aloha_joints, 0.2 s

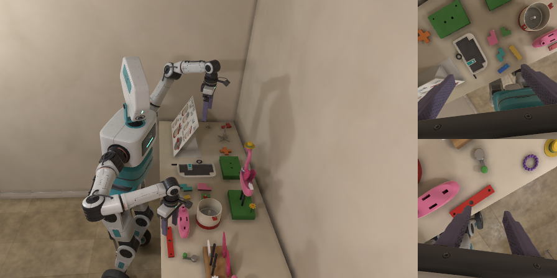R joints 119 77 -107 113 -80 97 -124, 384 -380 192, 0 0 -100, -34 -94 0, 62. L joints 158 11 -135 60 155 -110 32, 414 150 516, 0 0 -100, 0 -100 0, 128. Torso joints 399. Base. Camera 621 -1269 1343, -10 81 -57, 97 20 11
[2.766, 0.199, -2.362, 1.041, 2.714, -1.926, 0.557, 1.00, 2.069, 1.343, -1.874, 1.976, -1.398, 1.692, -2.162, 0.48, 0.399, 0.000, 0.000, 0.000]

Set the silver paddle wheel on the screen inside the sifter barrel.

[2.767, 0.204, -2.363, 1.044, 2.713, -1.924, 0.556, 1.00, 2.068, 1.337, -1.874, 1.974, -1.398, 1.693, -2.160, 0.48, 0.399, 0.000, 0.000, -0.026]
